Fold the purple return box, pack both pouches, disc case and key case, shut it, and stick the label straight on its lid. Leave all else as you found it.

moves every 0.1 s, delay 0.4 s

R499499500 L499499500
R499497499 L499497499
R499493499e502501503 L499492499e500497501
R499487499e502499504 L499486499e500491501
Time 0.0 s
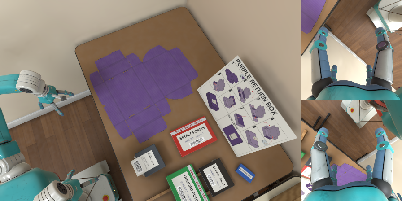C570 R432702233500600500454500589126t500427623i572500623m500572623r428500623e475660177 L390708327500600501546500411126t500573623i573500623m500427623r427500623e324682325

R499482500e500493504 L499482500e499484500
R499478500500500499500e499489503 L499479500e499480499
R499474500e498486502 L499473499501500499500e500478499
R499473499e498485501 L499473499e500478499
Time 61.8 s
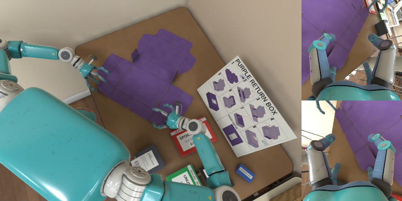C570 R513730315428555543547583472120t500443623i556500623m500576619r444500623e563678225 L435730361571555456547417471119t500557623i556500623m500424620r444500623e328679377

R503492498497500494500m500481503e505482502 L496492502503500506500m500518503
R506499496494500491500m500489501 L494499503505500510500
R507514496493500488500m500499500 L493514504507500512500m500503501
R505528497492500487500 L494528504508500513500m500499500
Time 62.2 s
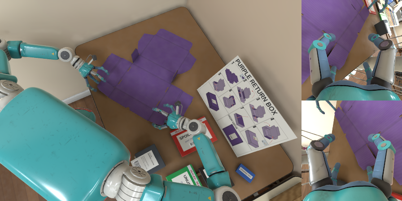C570 R513729315429556543548583471114t500443623i556500623m500570621r444500623e563677224 L434729361571555456547417471115t500557623i556500623m500428620r444500623e327678377

R499531500492500487500m500503500 L499531500508500513500
R493526504493500488500 L506526496508500512500
R488517507494500489500 L512517492507500511500
R485508508495500491500 L515509490506500509500
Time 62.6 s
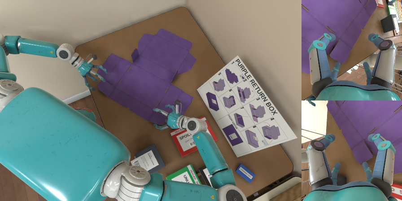C570 R516731313437568538558574466097t500443623i556500623m500553623r444500623e565671227 L432731363563567461558426465098t500557623i556500623m500445623r444500623e329673380

R482503510496500492500 L518503489505500507500
R479500512496500493500 L521500487504500506500
R478494512497500495500 L521494487503500504500
R480488511499500497500t500501500m500501500 L519488488502500503500t500499500m500501500
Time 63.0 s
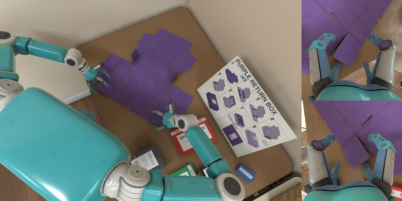C570 R514743315450581529570558458100t500443623i556500623m500556623r444500623e565675236 L434743361549581469570442458100t500557623i556500623m500443623r444500623e339677384

R482484509m500499500 L517484488
R483482509500500500500t500503500i498500500m500500499r502500500 L516482488t500498500i498500500r502500500
R485483508501500503500t500506500i492500500m500491500r508500500 L514483490498500497500t500495500i493500500m500510501r507500500
R488486506504500507500t500507500i490500500m500490501r509500500 L511486492496500493500t500494500i491500500m500512501r509500500
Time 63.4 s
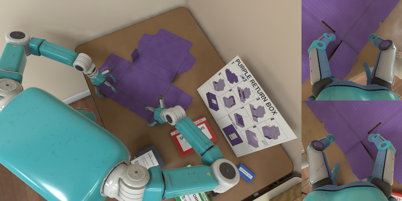C570 R505743320458588524575548455100t500443623i556500623m500556623r444500623e564678247 L443743356541587474574451454100t500557623i556500623m500443623r444500623e352681387

R490487505506500509500t500507500i490500500m500488501r510500500 L509487494495500491500t500493500i490500500m500513501r510500500
R491489504506500510500t500507500i490500500m500487500r510500500 L508489494494500490500t500493500i490500500m500513500r510500500
R490493504506500512500i494500500m500491500r506500500 L508493494493500488500i494500500m500509500r506500500
R489496505508500513500t500505500i495500500m500492500r505500500 L509496493492500487500t500495499i495500499m500508499r505500499e489510494
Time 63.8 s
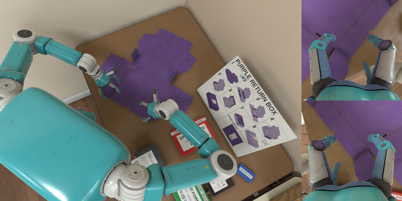C570 R498736324458587525575548455097t500446623i554500623m500557623r446500623e563678254 L450736352541587474574451454097t500554623i554500623m500444623r446500623e359680389

R489500506508500512500t500508499i493500499m500490499r507500499 L510501493492500488500t500494499i495500499m500508499r505500499e492512494
R490504506507500511500t500501500i501500500m500498500r499500500 L510505493493500489500t500498500i501500500m500501500r499500500e495515493
R490509506505500510500m500501500 L510509493495500491500m500498500
R490512505504500508500t500500501i501500500m500500501r499500500 L510512494496500493500t500498501i500500501m500500501r500500501
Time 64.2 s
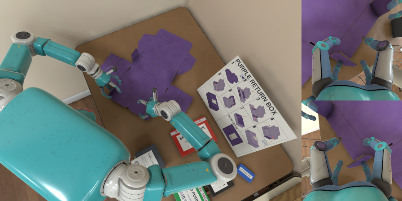C570 R494732326446578532567563460078t500455623i542500623m500546623r457500623e563680251 L454732349554577467566437459077t500546623i543500623m500455623r457500623e356683387

R491514504503500505500t500502500m500499500 L508514495497500494500t500496500i493500500m500506500r507500500
R493515503503500504500 L505515496498500496500t500489498i483500497m500517497r517500497
R496512502 L503512497498500497500t500499500i499500500m500499500r501500500
R497508500501500501500m500499500 L502508498t500503501m500494501r495500501
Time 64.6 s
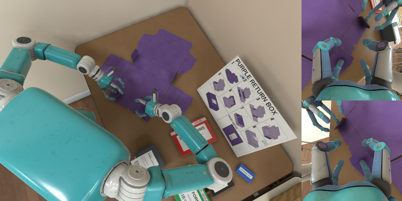C570 R489734329434564539555577467069t500458623i541500623m500541623r459500623e561687248 L459734346565564460555423467070t500542623i542500623m500459623r458500623e354689385

R498504500 L500504499t500505501i508500501m500489502r492500501
Re501499501 Lm500492501
hold
Lm500493500
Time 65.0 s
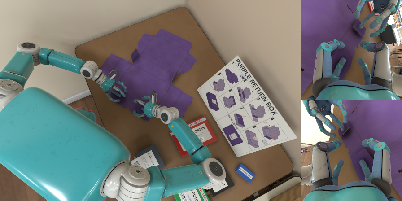C570 R486740331430558542550582471066t500460623i540500623m500540623r460500623e558694247 L461740345569558457549418470053t500535622i532500622m500469622r468500622e355695382

R500498499t500498500i502500500m500503500r498500500 Lt500502500i502500500m500491500r498500500
R502493498499500499500m500504500 L498494501501500501500i502500500m500490500
R505486497498500497500t500503500i498500500m500498500r502500500 L495486502502500503500m500490500
R508474495496500494500t500505500i495500500m500495500r505500500 L493473504503500506500m500493500
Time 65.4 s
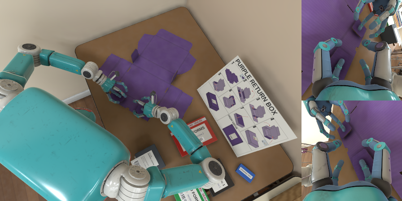C570 R486741331430558542550582471065t500460623i540500623m500539623r460500623e558694248 L462741345570557457549418470064t500540623i539500623m500462623r461500623e355695381

R511464493494500490500t500505500 L491462505505499509500
R511462493493499486500t500501500i499500500m500499500r502500500 L495458506506498511500m500502500
R509467494492498484500t500507498i491500498m500491498r509500498 L502461506504496513500m500505500
R508475495493496484500t500518495i476500492m500476492r524500492 L512475508501492513500m500506500
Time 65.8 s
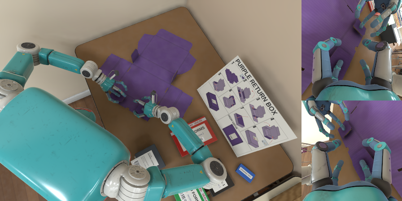C570 R487738331431560541551580469067t500459623i541500623m500540623r459500623e559691248 L461738345569559458550419469073t500541623i541500623m500455623r459500623e354693383

R506483494495493485500t500504500i496500500m500496500r504500500 L520492509498488512500
R505492494497490485500t500499502i502500502m500503502r498500502 L524504509496486511500
R504497494498488486500t500508498i488500497m500488497r512500497 L525507509495486511500
R504499494499487487500t500499501i502500502m500502502r498500502 L525508509495486510500
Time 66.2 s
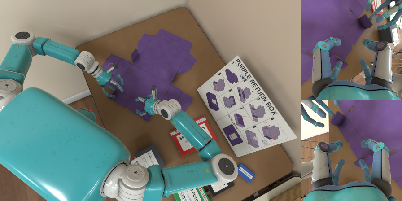C570 R492724328443575533566566463056t500465623i536500623m500535623r464500623e564676252 L459722348559572464564431466074t500542623i541500623m500454623r459500623e358681389

R504500494500486487500t500498501 L525508509495485510500e532499498
R504501494500486487500i508500503 L525508509496485510500
R504501494499487487500t500498501 L525508509496486510500
R504501494499487487500m500502500r499500500 L526509509495486510500
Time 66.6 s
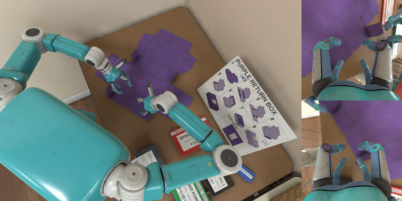C570 R495720325458588522583547470038t500474622i525500621m500525621r475500621e564668259 L469723353551581471580443483070t500542623i541500623m500458623r459500623e372679390

R504501494500487487500 L526510509496486510500
R504501494500487487500 L523516506497488508500
R504501493500487486500e495489515 L519524504497490506500
R503501494499487486500e495492515 L512528501498494503500
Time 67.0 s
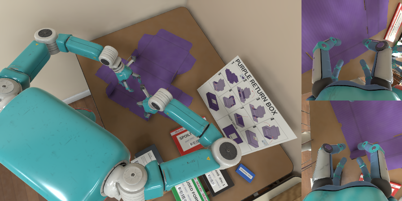C570 R497721323473595514595529489042t500472623i528500623m500528623r472500623e563665265 L480727357544586475590456506070t500542623i541500623m500458623r459500623e386679389

R503501494499488487500e494496514 L507528498500498501500
R503501495500490490500e496495510 L503524497
R502500496500493493500e497497507 L502516498
R501499497500496496500 L501508499
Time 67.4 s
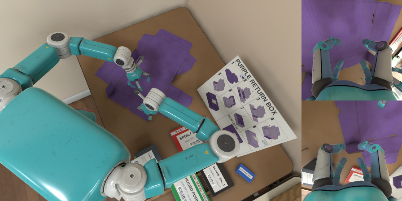C570 R499722320487599510599512506044t500471623i528500623m500529623r472500623e562662271 L489734360537590477592468523070t500542623i541500623m500458623r459500623e399681384

hold
hold
hold
hold
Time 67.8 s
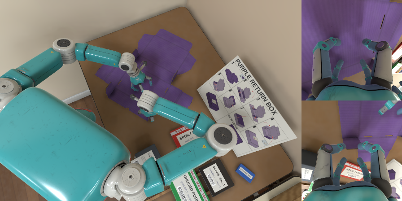C570 R501723318503600509597495523044t500471623i528500623m500529623r472500623e560660276 L492745360536591477592470527070t500542623i541500623m500458623r459500623e402686380

L499501500
L499504500
L499505499
L499508499
L499510499i501500501
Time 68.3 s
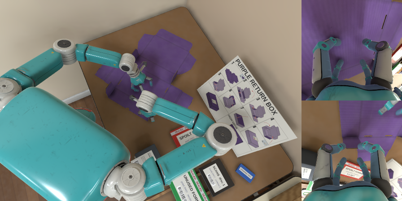C570 R501723318505599509597493525044t500471623i528500623m500529623r472500623e560660276 L492747359536591478592470527070t500542623i541500623m500458623r459500623e402687380

L499510499
L499511499i502500501m500500502
hold
Lm500499502
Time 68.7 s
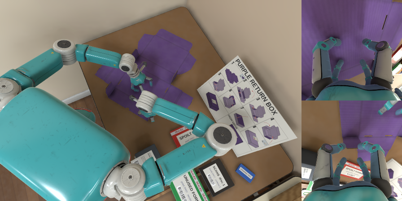C570 R501723318505599509597493525044t500471623i528500623m500529623r472500623e560660276 L492747360536590478592470527070t500542623i541500622m500459622r459500623e402687380

R500499501 Li502500502
Rt500503500i497500500m500497500r503500500
R500502501t500506500i495500500m500495500r505500500 L499512500m500499503
R501506500i495500500m500495500r505500500 Li503500502
R501513501t500502500i498500500m500497500r503500500
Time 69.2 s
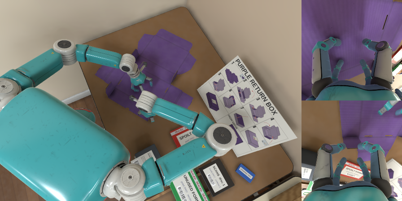C570 R501723318505599509597493525044t500471623i528500623m500529623r472500623e560660276 L492748360536591478592470526070t500542623i541500622m500459622r459500623e402687380

R501520502t500504498i493500498m500494498r506500498
R501523501499501500500t500501500i498500500m500498500r502500500
R501522501t500503499i495500499m500496499r504500499 Li504500502
R501518501t500507497i491500496m500491496r509500496 Lm500498502
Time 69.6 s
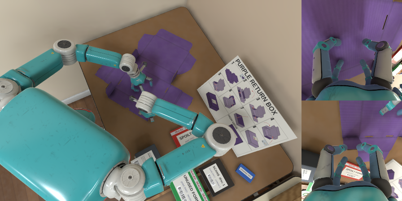C570 R501725318505599509597493525034t500477623i524500623m500524623r476500623e559661276 L492747360535591478592470526070t500542623i541500623m500459623r459500623e402687380

R501512501t500500501i501500500m500501500r499500500
R501505501m500503502
R501501501t500496502 L499512499i505500501
Rm500502501
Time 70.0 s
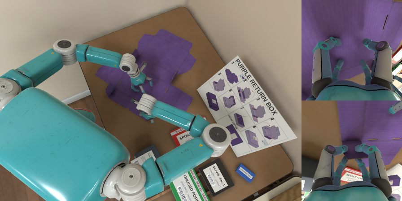C570 R501735318505600508597493524027t500480622i520500622m500520622r480500622e558667276 L492747360535591478592471526070t500542623i541500623m500459623r459500623e403687380

Rt500506500i497500501m500495500r503500501
Rt500506500
Rt500506500i496500500m500495500r504500500 Li506500501m500497502
Rt500506500i495500500m500495500r505500500
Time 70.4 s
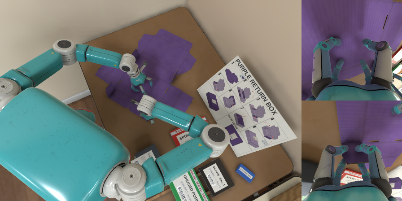C570 R501738318505599509597493524029t500479623i521500622m500521623r479500622e558669276 L492747360535591478592471526070t500542623i541500623m500459623r459500623e403687380

Rt500505500i495500500m500495500r505500500
Rt500506500i495500500m500495500r505500500
Rt500506500i494500500m500495500r505500500
Rt500506500i494500500m500494500r505500500 Li507500501
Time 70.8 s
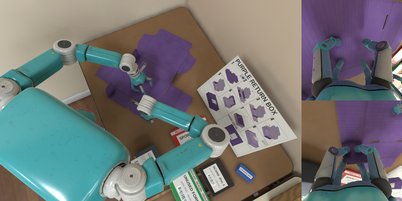C570 R501738318505599509597493524018t500485623i518500623m500516623r482500623e558669276 L492747360535591478592471526069t500542623i541500623m500459623r459500623e403687380

Rt500501500i494500500m500499500r506500500
Rt500500499i494500500r501500500 Lm500496502
Ri493500499
Rt500507497i494500496m500492496r507500496
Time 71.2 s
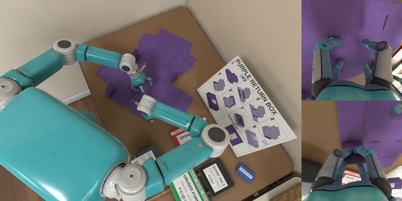C570 R501738318505599509597493524008t500491624i513500624m500512624r487500623e558669276 L492747360535591478592471526069t500542623i541500623m500459623r459500623e403687380

Rt500511495i489500493m500485493r514500493
Rt500515492i483500488m500480488r520500488 Li508500501
Rm500481489r518500489
Rm500482490r517500490
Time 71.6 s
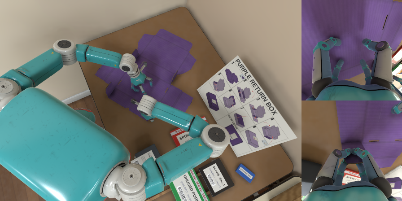C570 R501737318505599509597493524008t500491624i508500625m500512624r488500624e558669276 L492747360535591478592471526069t500542623i541500623m500459623r459500623e403687380

Rm500483490 Lm500495502
hold
Li509500501
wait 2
R501499501
hold
Li510500501
Lm500494502
R501500501
hold
R503498504499500501500
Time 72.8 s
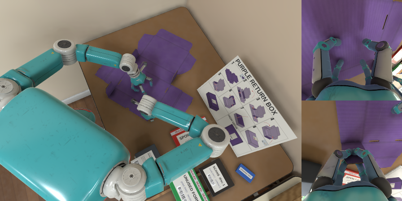C570 R501738318505599509597493524003t500493624i507500623m500509623r491500623e558669276 L492747360535591478592471526069t500542623i541500623m500459623r459500623e403687380

R505496508497500502500
R509495514493500504500 Li511500501
R512494520491500506500
R515495524490500506500 Lm500493501
R515497525490500506500 L498513499
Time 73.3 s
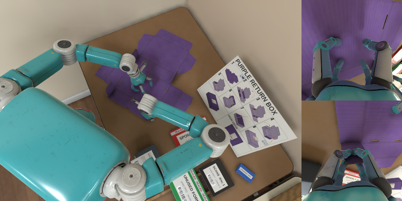C570 R502737319504600507597494524002t500493624i507500623m500509623r491500623e558669276 L492747360535591478592471526069t500542623i541500623m500459623r459500623e403687380

R514500526490500506500t500514491m499484491r516500491
R515505526490500507500 Lm500491501
R515510525490500507500 Lm500490501
R513514523490500506500t500512493i486500491m500487492r513500493 Li509500501
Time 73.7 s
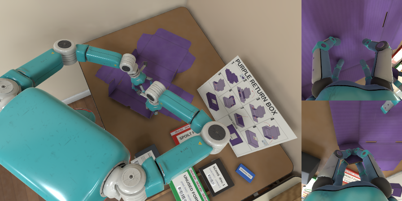C570 R506735326496600493597506524002t500493624i507500623m500509623r491500623e557667278 L493747360536591479592469526068t500542623i542500623m500460623r459500623e403687380

R511517520490500506500t500505497i494500496m500494497r506500497
R510520517490500506500t500499500i501500500m500501500r499500500 Lm500489501
Rt500498500i502500500m500502500r498500500
R499503498501500500500t500497500i503500500m500503500r497500500
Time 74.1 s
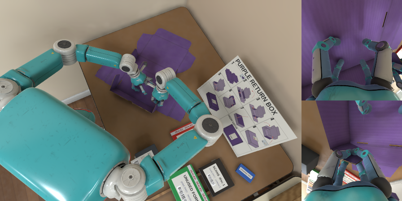C570 R512737336486596477596520522001t500494623i507500623m500508623r491500623e553668285 L493747360536591479592469526068t500542623i542500623m500460623r459500623e403687380

R496496493504500498500t500497500i503500500m500504500r497500500 Lm500488502
R496493493505500497500t500489499i510500499m500510499r490500499 Li508500502
R496492494505500497500t500486500i514500500m500513500r486500500 Lm500487502
R497492494504500497500t500489500i511500500m500510500r489500500
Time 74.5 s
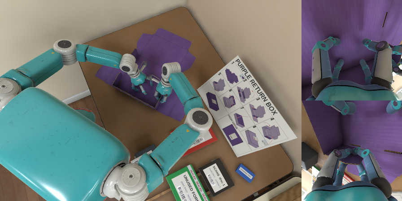C570 R515742341479592466594528519006t500491624i509500623m500510624r489500623e546673292 L493747360536591479592469526068t500542623i542500623m500460623r459500623e403687380

R496492494504500498500t500495500r495500500
R496492493504500498500 Lm500486501
R497494495503500498500
R498496497502500498500
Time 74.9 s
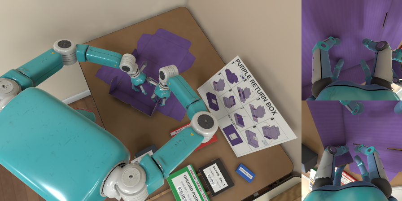C570 R513739337484595473595523521028t500479623i519500623m500520623r479500623e550671289 L493747360536591479592469526068t500542623i542500623m500460623r459500623e403687380

R499497498501500499500 Lm500485501
Li508500502
Lm500484501
hold
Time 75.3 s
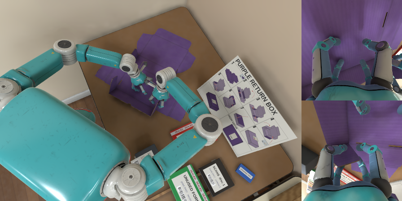C570 R512737335486597478596518522034t500476623i523500623m500524623r476500623e553669286 L493747360536591479592469526068t500542623i542500623m500460623r459500623e403687380

Rt500497500i503500500m500503500r498500500
R501499501t500495500i505500500m500505500r495500500 Lm500483501
R501497501 Li507500502
R501493502
R501491502 Lm500482501
R501490502 Lm500482500
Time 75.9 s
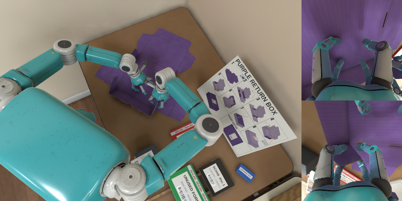C570 R511736335487597479596517522035t500476623i524500623m500524623r476500623e553668285 L493747360536591479592469526068t500542623i542500623m500460623r459500623e403687380

R502489503
R502489503 Lm500481500
R502490502
R502490502
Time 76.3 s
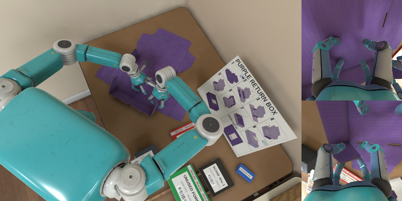C570 R512734335487597479596517522044t500471623i528500623m500529623r471500623e553667285 L493747360536591479591469526068t500542623i542500623m500460623r459500623e403687380

R502490503 Lm500480500
R502490504501500500500
R503491505
R506490510501500499500 Lm500479500
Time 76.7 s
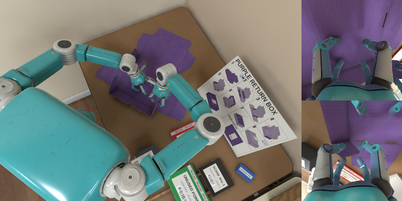C570 R512730336487597479596517522044t500471623i528500623m500529623r471500623e553665286 L493747360536591479591469526068t500542623i542500623m500460623r459500623e403687380

R510489517503500498500
R516493528506500497500
R523498539509500495500
R526500545510500494500 Lm500478500
